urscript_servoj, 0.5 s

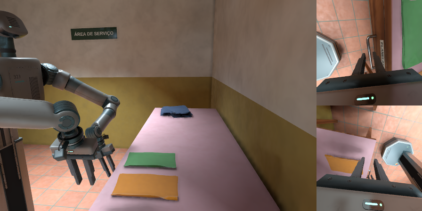R joints 93 61 -106 101 -77 66 -56, 577 -339 982, -1 30 -96, -100 -3 0, 36. L joints 58 26 -102 111 -148 79 6, 509 67 753, 34 -1 -94, 94 -1 34, 28. Torso joints 792. Base. Camera 899 -905 1371, -12 97 -22, 99 12 -2
servoj([1.6240, 1.0696, -1.8503, 1.7700, -1.3392, 1.1573, -0.9855]) # right
rq_move(183) # right
servoj([1.0087, 0.4467, -1.7850, 1.9301, -2.5794, 1.3799, 0.1062]) # left
rq_move(199) # left
set_torso([0.792])
set_base([0.000, 0.000, 0.0000])

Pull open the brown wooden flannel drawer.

servoj([0.9951, 0.4414, -1.7900, 1.8861, -2.5974, 1.3453, 0.0915]) # left
set_base([0.000, 0.000, -0.0003])
